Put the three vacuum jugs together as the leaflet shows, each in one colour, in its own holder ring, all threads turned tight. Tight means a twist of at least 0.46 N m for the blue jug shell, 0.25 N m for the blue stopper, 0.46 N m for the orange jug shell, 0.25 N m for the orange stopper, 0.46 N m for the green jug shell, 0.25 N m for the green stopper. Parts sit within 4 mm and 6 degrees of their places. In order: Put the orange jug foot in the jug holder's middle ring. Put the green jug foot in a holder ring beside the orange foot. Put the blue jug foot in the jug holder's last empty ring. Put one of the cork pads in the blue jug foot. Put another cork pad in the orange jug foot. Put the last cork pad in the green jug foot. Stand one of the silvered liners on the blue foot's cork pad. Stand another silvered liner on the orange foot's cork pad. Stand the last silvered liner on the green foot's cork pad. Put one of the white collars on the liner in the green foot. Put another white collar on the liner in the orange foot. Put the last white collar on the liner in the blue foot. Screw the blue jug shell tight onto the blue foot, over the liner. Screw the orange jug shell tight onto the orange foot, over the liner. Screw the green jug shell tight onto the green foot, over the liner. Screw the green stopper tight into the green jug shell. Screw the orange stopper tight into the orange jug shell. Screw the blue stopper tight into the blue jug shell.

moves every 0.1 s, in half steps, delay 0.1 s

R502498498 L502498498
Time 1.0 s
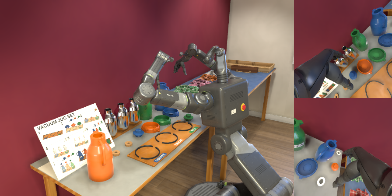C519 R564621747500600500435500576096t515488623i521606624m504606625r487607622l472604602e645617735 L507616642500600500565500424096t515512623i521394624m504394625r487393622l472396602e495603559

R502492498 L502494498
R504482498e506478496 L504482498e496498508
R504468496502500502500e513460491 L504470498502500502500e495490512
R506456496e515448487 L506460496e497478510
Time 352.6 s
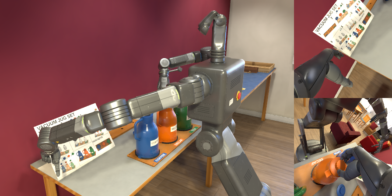C519 R528632620500600500494500400029t515525624i524569625m506569625r490540563l479540557e599571662 L396663487500600500541500409092t515506625i523399625m506400625r490459566l479461559e473585449

R504502502500544500500r500500497l500500498
R504502502502572500500t504530489i498482495m499484494r500500497l500500498
R504502502502590500500t504534487i497480494m499482493l500501498e570484498
R504502500500592502500t505538484i497478493m499479492r500501497l500501498
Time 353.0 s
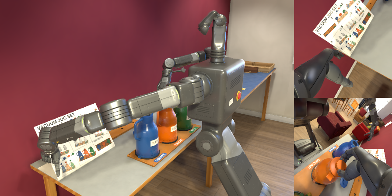C519 R528632620501600501458501409029t515525624i524569625m507569625r490540559l479540554e606571663 L396663487500600500541500409092t515506625i523399625m506400625r490459566l479461559e473585449

R502502502500586502500t506540482i497477492m499479491l500501498e551474493
R502502502500582502500i497478492l500501498
R502502502500576500500r499501499l500501498
R504502500500570500500e520512499
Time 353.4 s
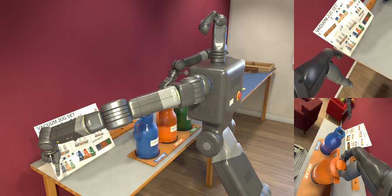C519 R528632620500600500414500449028t514525624i525568625m507569625r490541557l478541552e617566662 L396663487500600500541500409092t515506625i523399625m506400625r490459566l479461559e473585449

R502502500502572500500e506528502
R502502502502576500500t508540482r500501499
R502502502500578500500
R502502502500584500500
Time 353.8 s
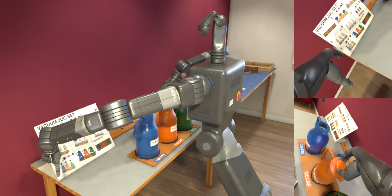C519 R528632620501600500400501498028t514525624i525568625m507569625r490542556l478542551e619569662 L396663487500600500541500409092t515506625i523399625m506400625r490459566l479461559e473585449

R502502502502592500500
R500502502502600500500
R500502502502604500500e372490492
R500502502502604500500
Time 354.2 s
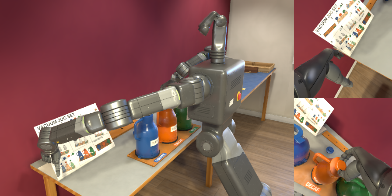C519 R528632620500600499420500560028t513525624i525568625m507569625r490543556l478542551e606570662 L396663487500600500541500409092t515506625i523399625m506400625r490459566l479461559e473585449

R502502504502600500500t512540482m498478491r500501500e377494472
R504502502502584498500e402480470
R504500504502566498500t519541481i495481493e426462469
R506500504502540498500e453470477
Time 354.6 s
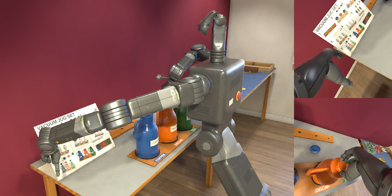C519 R527633620499600500470500596026t505526623i526565624m507569625r490543556l478542551e583567658 L396663487500600500541500409092t515506625i523399625m506400625r490459566l479461559e473585449

R506500504500520498500t523541481m498477490
hold
Rt526541480
hold
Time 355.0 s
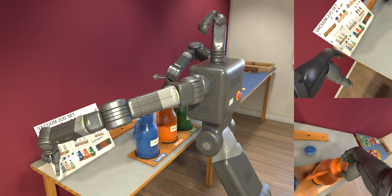C519 R527632620500600500482500598026t504526623i524565625m507569625r490543556l478542551e578563656 L396663487500600500541500409092t515506625i523399625m506400625r490459566l479461559e473585449

Rt517531489i497487495m498483493
Rt506509499i499496499m499495499
Rt499500500i500501500m500501500
Rt500499500i500502500
Rt500499500i500502500m500503500
Rt500499500i500502500m500503500
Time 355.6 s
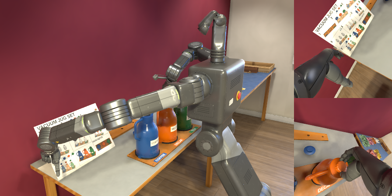C519 R528633620500600500483500599031t503523623i525567625m507570625r490543556l478542551e578563656 L396663487500600500541500409092t515506625i523399625m506400625r490459566l479461559e473585449

Rt503494500i500506500m500506500r500499502l500499501
Rt508488501i499513501m500510500r500498503l500498504
Rt509490501m499508500r500498507l501497504
Rt507495501i499506500m499504500r500500504l501499505
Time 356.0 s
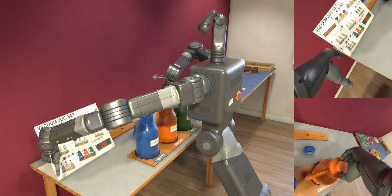C519 R528633620500600500483500599043t507517623i525574625m507577625r490542558l478541552e577563656 L396663487500600500541500409092t515506625i523399625m506400625r490459566l479461559e473585449

Rr500499503
Rt502501500r500500502l500500503
Rt502501500
Rr500500502l500500502
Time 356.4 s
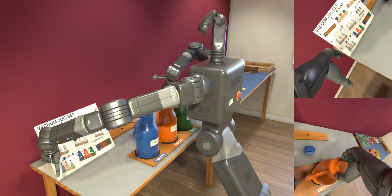C519 R528633620500600500483500599053t514512624i524580625m506581626r490541563l478539558e577563656 L396663487500600500541500409092t515506625i523399625m506400625r490459566l479461559e473585449

Rr500500502
hold
Rr500499501
Ri500501500r500499501
R504488500t500496500i500505500m500505500e498480494
R504472500e503456490
R492452503500494500500t500496500e509450491
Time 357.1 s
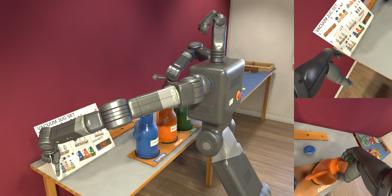C519 R528632620500600500483500599054t515512624i524581625m506582626r490540566l478539559e577562655 L396663487500600500541500409092t515506625i523399625m506400625r490459566l479461559e473585449

R475436508500484500500m500501500e516454493
R445436519500468500500e520466497
R414452531500450500500e518482501
R393468537500434500500e513510509
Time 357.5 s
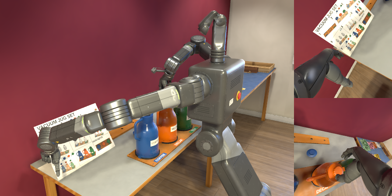C519 R522621622500600500472500596062t515508624i524585625m506585625r490540566l478539559e581553654 L396663487500600500541500409092t515506625i523399625m506400625r490459566l479461559e473585449

R387478539500422502500
R391498537500416502500
R400518536500414502500
R416546529500414502500e495546510
